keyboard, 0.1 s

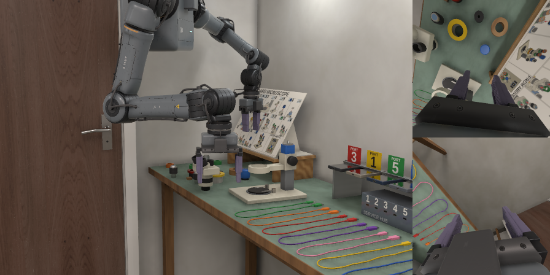R 34 334 1373, 0 100 0, -100 0 -7, 94. L 183 303 2104, 0 100 0, 76 0 65, 50. Base. Camera 528, 0 16 99, 100 0 0

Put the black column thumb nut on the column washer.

L> a4 w3 q4
